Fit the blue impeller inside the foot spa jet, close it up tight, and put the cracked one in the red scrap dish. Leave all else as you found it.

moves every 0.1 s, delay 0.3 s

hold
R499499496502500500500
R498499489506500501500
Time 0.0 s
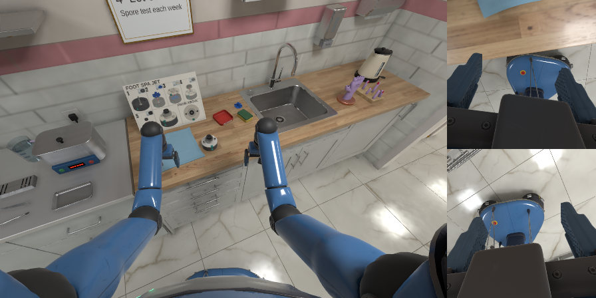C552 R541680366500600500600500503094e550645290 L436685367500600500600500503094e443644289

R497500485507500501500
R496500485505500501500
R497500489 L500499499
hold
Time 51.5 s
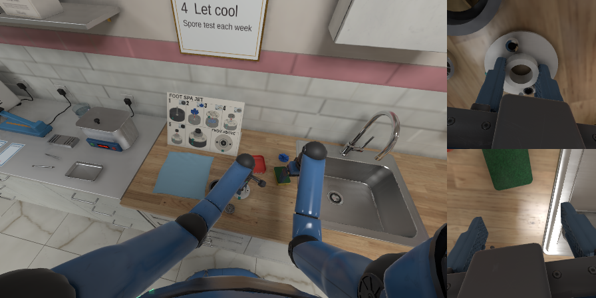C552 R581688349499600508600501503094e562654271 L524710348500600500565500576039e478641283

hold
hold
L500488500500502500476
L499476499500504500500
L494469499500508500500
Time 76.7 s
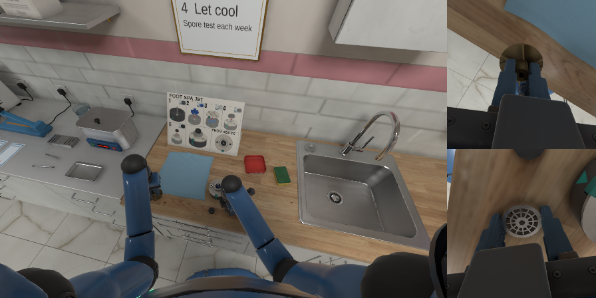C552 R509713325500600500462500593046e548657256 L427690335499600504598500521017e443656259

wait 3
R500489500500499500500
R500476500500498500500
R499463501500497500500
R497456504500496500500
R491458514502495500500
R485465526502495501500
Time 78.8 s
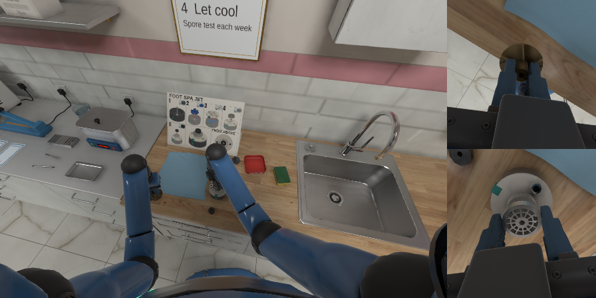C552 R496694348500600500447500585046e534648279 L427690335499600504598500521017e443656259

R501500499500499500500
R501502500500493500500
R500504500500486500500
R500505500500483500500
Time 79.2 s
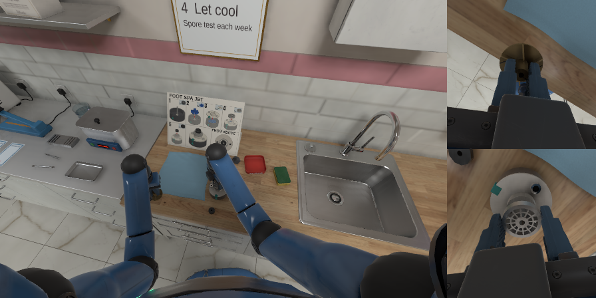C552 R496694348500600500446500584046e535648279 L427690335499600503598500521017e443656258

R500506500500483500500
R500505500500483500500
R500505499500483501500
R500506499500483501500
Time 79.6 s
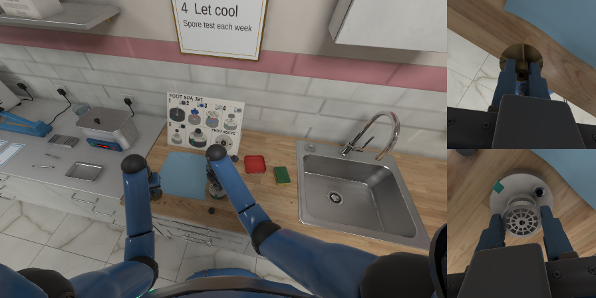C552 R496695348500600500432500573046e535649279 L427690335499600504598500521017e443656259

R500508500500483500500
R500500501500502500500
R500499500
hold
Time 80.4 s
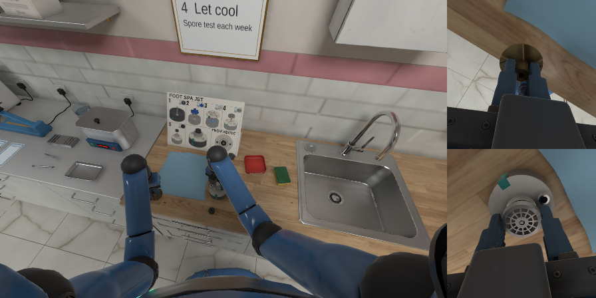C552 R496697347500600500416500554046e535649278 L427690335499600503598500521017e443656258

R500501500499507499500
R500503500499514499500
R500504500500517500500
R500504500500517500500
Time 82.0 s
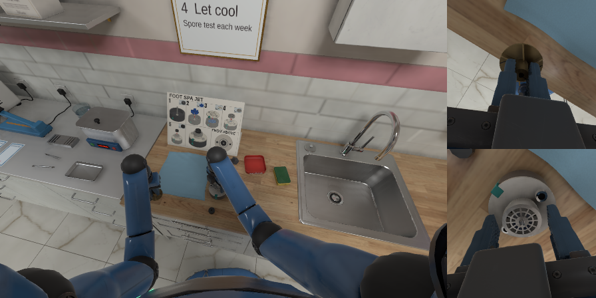C552 R496698348500600500435500576061e535649279 L427690335499600504598500521017e443656259

R489496462500472500500
R487506457499462500500
R488514460499458500500
R491520467500457500500
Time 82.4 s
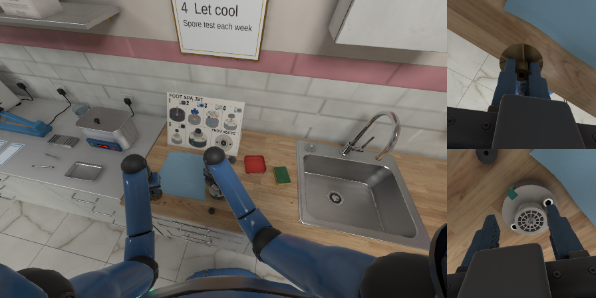C552 R494691340500600500423500564053e535650275 L427690335499600503598500521017e443656258

R494522479500462500500
R497520490499470500500
R499513496499482500500
R500505499
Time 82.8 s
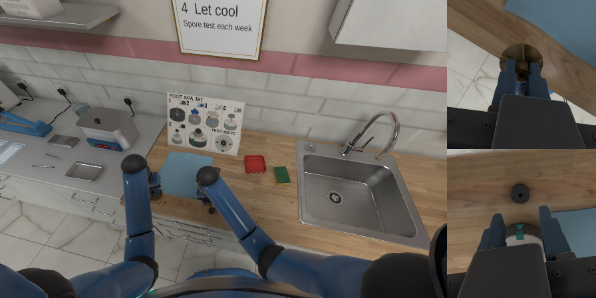C552 R489698324501600500400501505043e538654265 L427690335499600504598500521017e443656259

hold
hold
R501508500
R501517500
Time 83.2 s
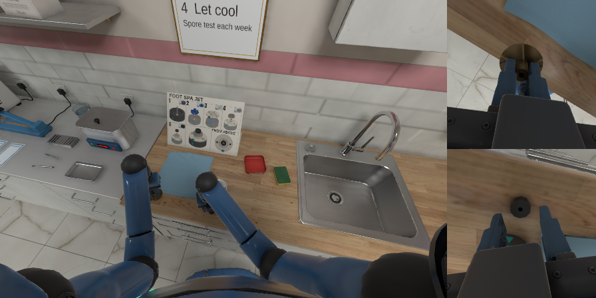C552 R488703322501600500401501483043e539655262 L427690335499600503598500521017e443656258

R501520500
R501518500
R501511500
hold
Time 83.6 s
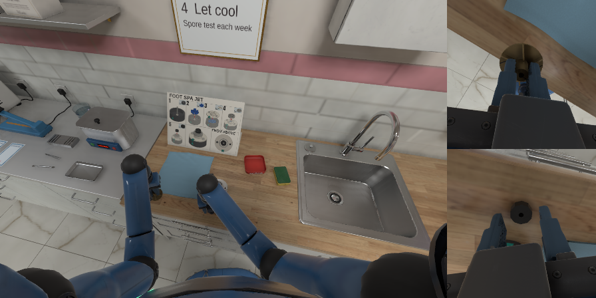C552 R489708322501600499401501483043e539655262 L427690335499600504598500521017e443656259

hold
R500499499501499501460
R500500500500499500460
R500500500500500500460
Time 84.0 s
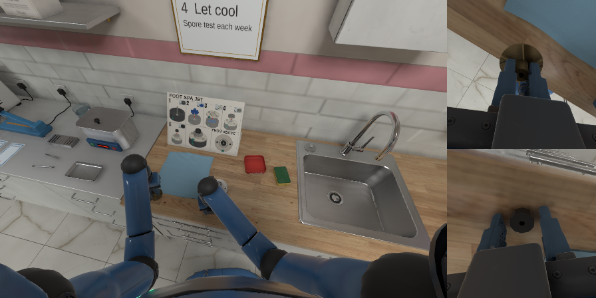C552 R489712322501600500401500483043e540655261 L427690335499600503598500521017e443656259

hold
R500500499500500500463
hold
hold
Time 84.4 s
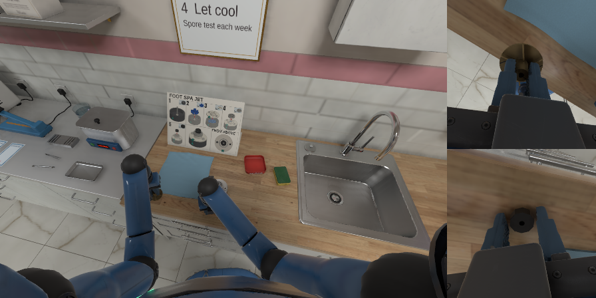C552 R489712322500600500401500483029e540655261 L427690335499600504598500521017e443656259

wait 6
R501500501
hold
R500500500
hold
R500499500
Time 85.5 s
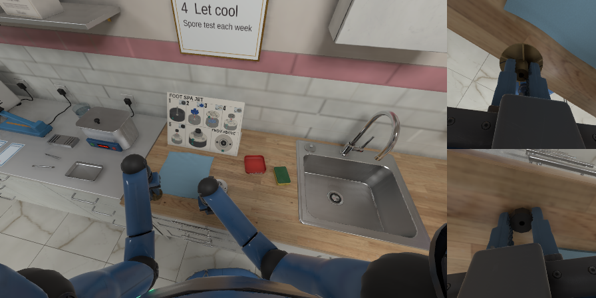C552 R489712322500600500402500483027e540655261 L427690335499600504598500521017e443656259

R500490500500501500500
R500478500500503500500
R500466501500505500500
R501459503500507500500
R503458513500508500500
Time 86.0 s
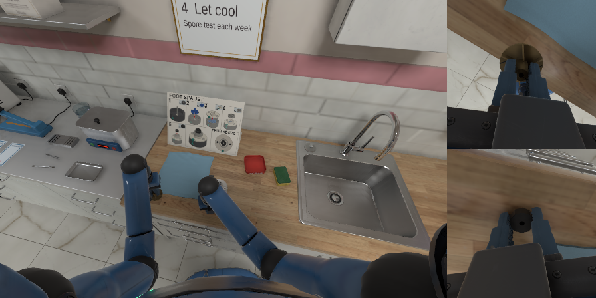C552 R489708323500600500401500484027e540655261 L427690335499600503598500521017e443656259

R506464524501508501500
R510476535500508500500
R512489542499508499500
R512498540499508499500
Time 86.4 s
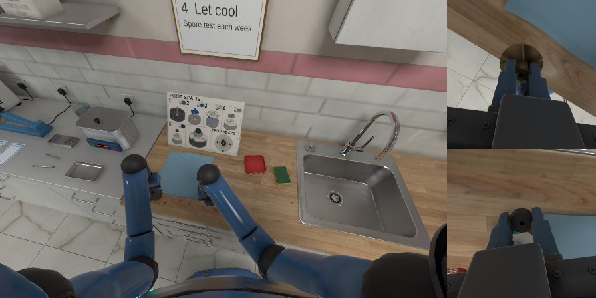C552 R490691327499600501400499495027e538654265 L427690335499600504598500521017e443656259

R510503534500508500500
R506509521501506500500
R503512510501504500500
R501508502
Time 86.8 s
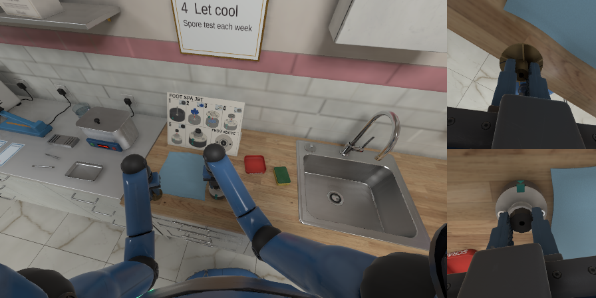C552 R495687343500600499400500507027e535650276 L427690335499600503598500521017e443656258

hold
R500500500
hold
R500501500500499500500
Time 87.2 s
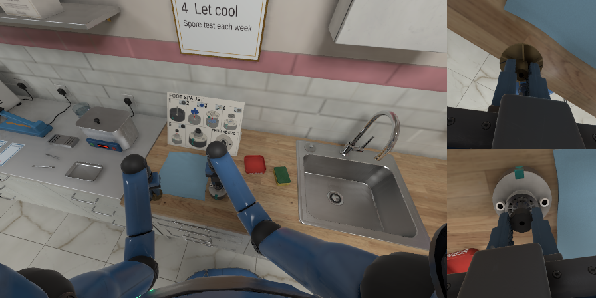C552 R496691348500600500401500512027e535648280 L427690335499600504598500521017e443656259

R500502500500494500500
R500503499500488500500
R500504499500486500500
R500505499500486500500
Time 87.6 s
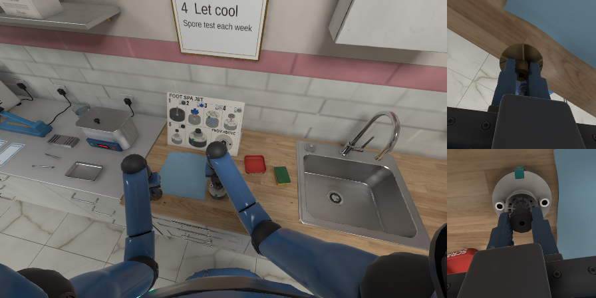C552 R496692348500600500401500510027e535648279 L427690335499600503598500521017e443656258

R500505500500485500500
R500504500500486500500
R500502500500492500500
hold
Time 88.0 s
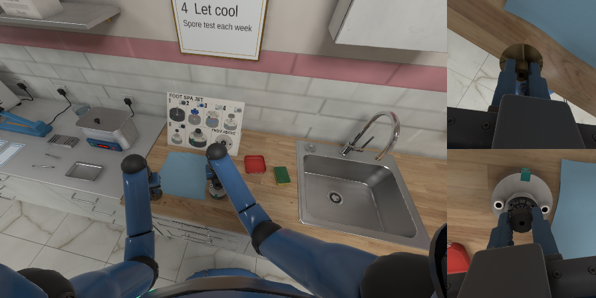C552 R496694348500600500401500489027e535649279 L427690335499600504598500521017e443656259

hold
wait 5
R500502500500524500500
R500504500500548500500
R500505499500556500500
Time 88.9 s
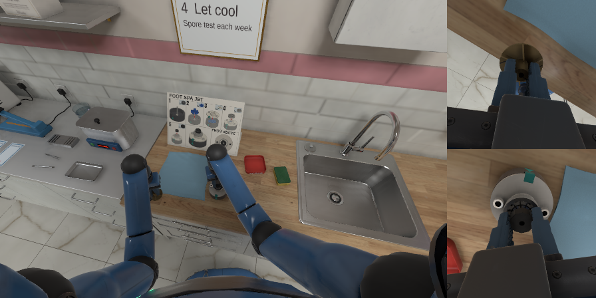C552 R496695348500600500402500479027e535649279 L427690335499600503598500521017e443656259

R500505499500557500500
R501505499500558500500
R501505499500558500500
R501505499500557500500
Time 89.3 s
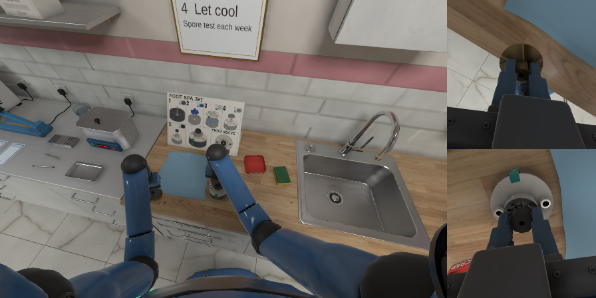C552 R496695348500600500406500535027e535649280 L427690335499600504598500521017e443656259

R501505499500557500500
R501505499500558500500
R501505499500557500500
R501505499499557500500
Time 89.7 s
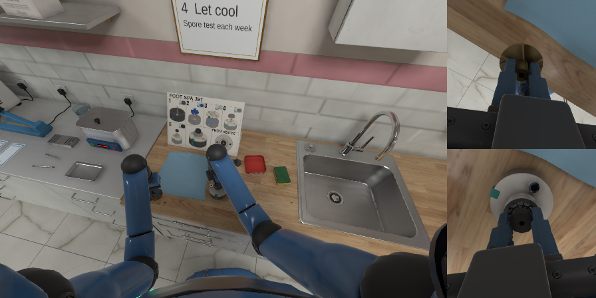C552 R496695348500600500466500594027e535649279 L427690335499600504598500521017e443656259

R500505499499558500500
R500505499500558500500
R500505499500557500500
R501505499499557500500
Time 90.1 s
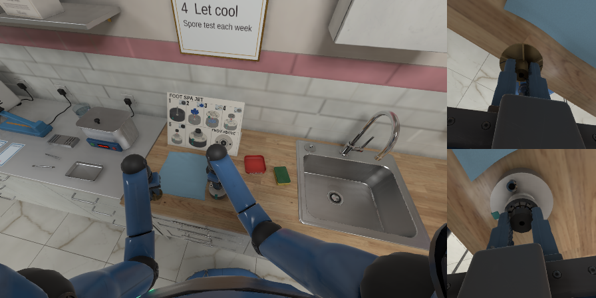C552 R496695348500600500550500587027e535649279 L427690335499600504598500521017e443656259

R501505499500557500500
R500505499500557500500
R500505499500558500500
R500505499500558500500
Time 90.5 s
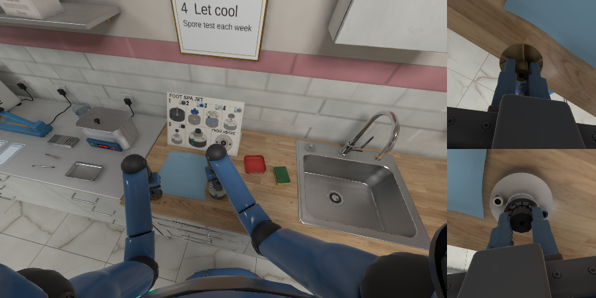C552 R496695348500600500598500518027e535649280 L427690335499600504598500521017e443656259

R500505499500557500500
R500505499500557500500
R500505499500557500500
R500505499500558500500
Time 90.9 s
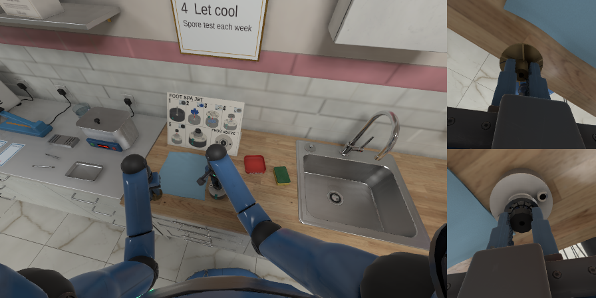C552 R496695348500600500577500437027e534649280 L427690335499600504598500521017e443656259

R500504499500558500500
R500503499500557500500
R500502499500553500510
R500502499500533500509
